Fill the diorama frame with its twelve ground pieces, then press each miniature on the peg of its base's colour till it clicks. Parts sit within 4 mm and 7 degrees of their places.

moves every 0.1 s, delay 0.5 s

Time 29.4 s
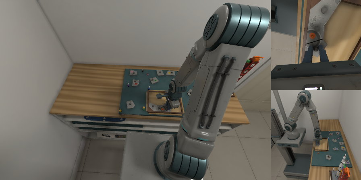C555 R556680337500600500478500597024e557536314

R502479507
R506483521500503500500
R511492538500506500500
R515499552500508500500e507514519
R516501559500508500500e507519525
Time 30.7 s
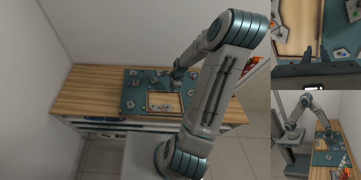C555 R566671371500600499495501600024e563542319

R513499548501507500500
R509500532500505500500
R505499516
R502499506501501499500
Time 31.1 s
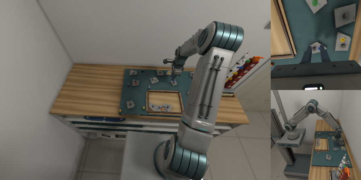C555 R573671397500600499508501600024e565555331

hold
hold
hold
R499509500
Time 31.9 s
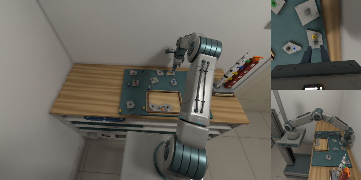C555 R579671418500600500518500598024e566571341

hold
hold
hold
hold
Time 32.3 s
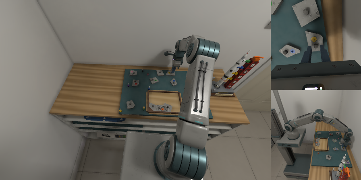C555 R578677418500600500518500598024e566575343

R500500500500500500476
hold
hold
hold
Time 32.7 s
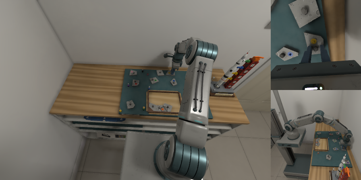C555 R578681418500600500518500598024e566577344

R500498500
R500490500
R500481498
R499476486
R498477472500499500500
R498485453
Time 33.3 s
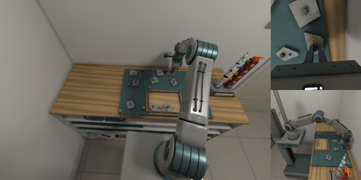C555 R578681418500600500518500598012e566577344

R497495439499498500500
R497499432
R496499431500498501500
R496500431500498501500
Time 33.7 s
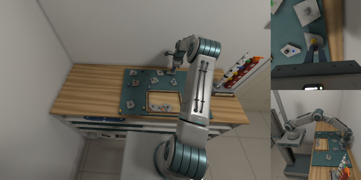C555 R578674416500600500518500598012e566571341

R496500431499498500500
R496500432499498500500
R496500432499498500500
R496501432499498500500
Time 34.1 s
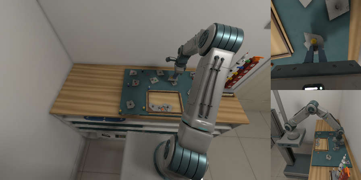C555 R577671393500600500516500599012e567553329

R496503436499498500500
R498509452
R499515471
R499512487
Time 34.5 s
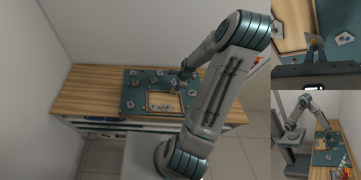C555 R575671364500600501513499599012e567539315

hold
hold
hold
hold
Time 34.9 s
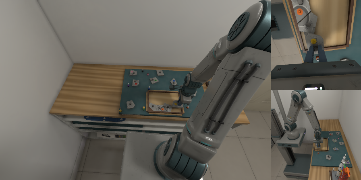C555 R574672339500600500511500599012e567533306

hold
R500502501
R500505501
R500507501
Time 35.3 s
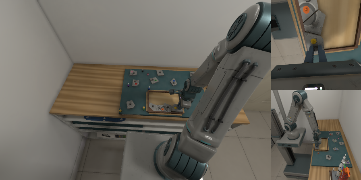C555 R573675335500600500511500599012e567534307

R500509500
R500508499
R500507499
R500504499
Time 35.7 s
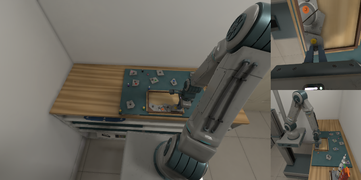C555 R573676335500600500511500599012e567534307

hold
hold
R500501500500500500511
hold
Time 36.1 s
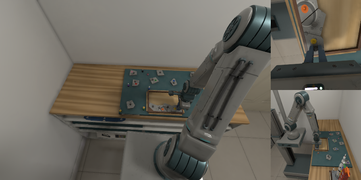C555 R573679335500600500511500599012e568536310

hold
hold
R500496499
R500488500
R498481502
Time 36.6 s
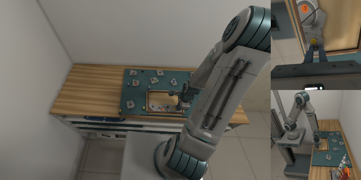C555 R573680335500600500511500599024e568537311

R494477506e488486483
R485482516
R473491530
R464498541500501500500
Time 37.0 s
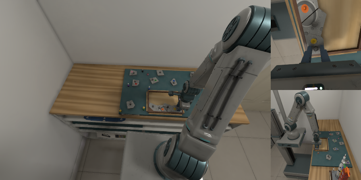C555 R573679335500600500511500599023e568537310

R459500546
R457500546500501500500
R457500546500502500500
R458501546
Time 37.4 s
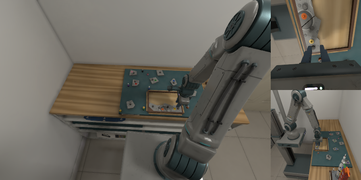C555 R569671340500600500511500599023e563532305

R458501546
R458500546500501500500
R458500547500502500500
R458500547
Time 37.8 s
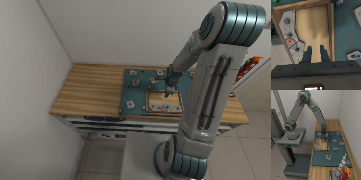C555 R552671359500600500512500599023e554535314

R458501546501501501500
R458500546501501501500
R458500546
R459500546500502500500
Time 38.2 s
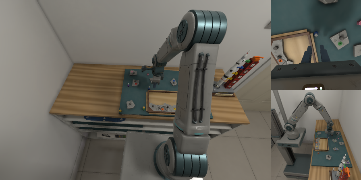C555 R534671378501600499514501599023e544543323

R460501545
R467501537501501500500
R478502525
R489501513
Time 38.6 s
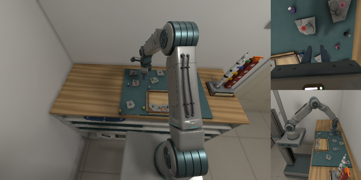C555 R516671398500600499516501599023e535553333

hold
hold
hold
R500509500
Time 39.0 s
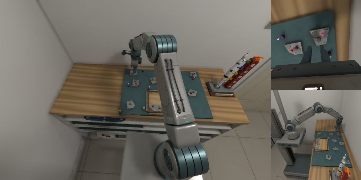C555 R501671415501600499518501598023e525569341

R499518501
R499522500
R500520500
R500512500
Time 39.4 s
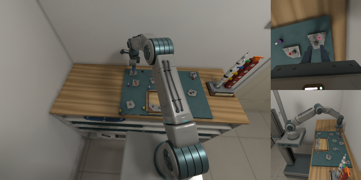C555 R499671417500600500518500598023e523573343

R500505500
hold
hold
R500499500500500500476
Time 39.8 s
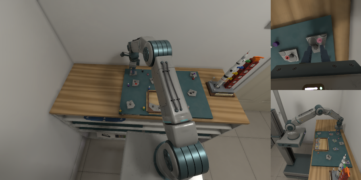C555 R499678417500600500518500598023e523576344

hold
hold
hold
R501498500
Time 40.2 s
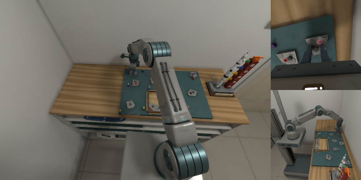C555 R499681417500600500518500598023e523578345

R501492500500501500500
R501483498500503500500
R505471490500514500500
R510466480500528500500e498461480
R516475470500542500500e495459476
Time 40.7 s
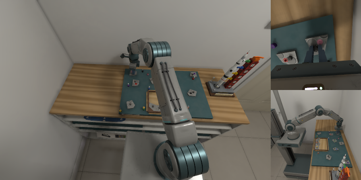C555 R499680417500600500518500598013e523578345

R519489464499550500500e493464476
R520498462499554500500
R520499462499555500500
R520500461499556499500
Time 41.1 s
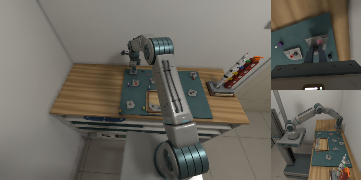C555 R500672414500600500532500595013e523572342

R521500462499556499500
R521500462499555500500
R520499462500555500500
R520499462499555499500
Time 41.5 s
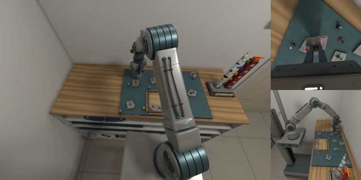C555 R508667399500600500587500549013e521556332

R520500461499555499500
R521500462500555500500
R521501462500555500500
R520507462499554500500
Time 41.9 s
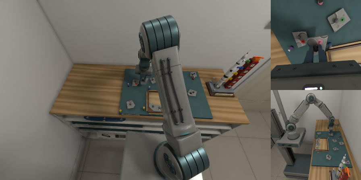C555 R517667383499600500596501471013e517547323

R519514464499551499500e491500495
R515518474500538499500e493505502
R509518484500523500500
R504512493500511500500
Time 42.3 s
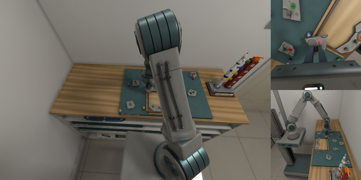C555 R525667367500600501545501411013e514540314

R501504498
hold
hold
R500502500500499500500
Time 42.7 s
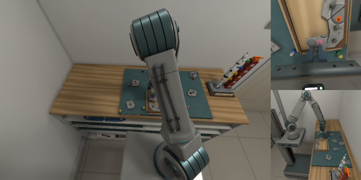C555 R532673354500600500483501402013e512539312

R499504499500498500500
R499507499
R499508499
R499508499
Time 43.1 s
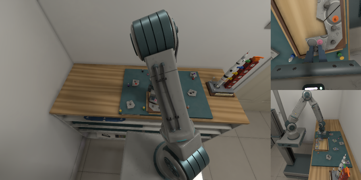C555 R533675353500600500477500403013e512541314

R499507499
hold
hold
R500501500500500500511
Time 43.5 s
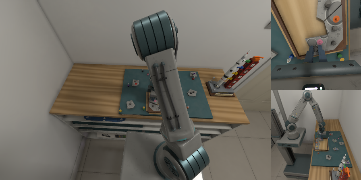C555 R532677353500600500478500402013e512541315

hold
hold
hold
R500498500
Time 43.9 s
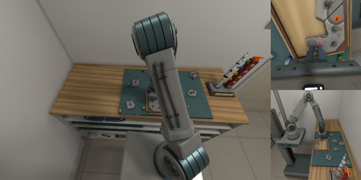C555 R532680353500600500478501402013e513543317

R500490500
R499483502500498500500
R493480510500490500500
R485483521500479500500
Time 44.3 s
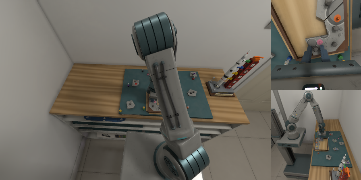C555 R532680352500600500479500402024e513543317

R474490536500464500500
R466496548499453500500
R462500554499447500500
R461501554500446501500
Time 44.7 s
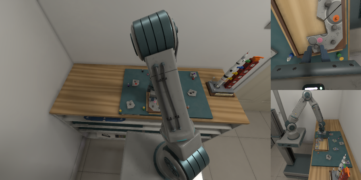C555 R531675353500600501481501402024e512541314

R461500553501446501500
R464500550501450501500
R473500537500463501500
R484500522500478501500
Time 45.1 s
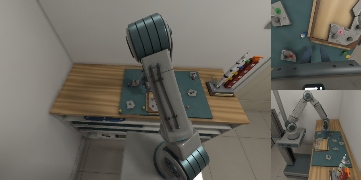C555 R520671370501600500536499407024e509543315

R493500510501490501500
R498500503501497500500
hold
hold
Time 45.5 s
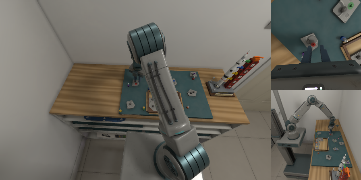C555 R504671391500600500590500456024e509553325

hold
R501509500
R501517500
R500522500
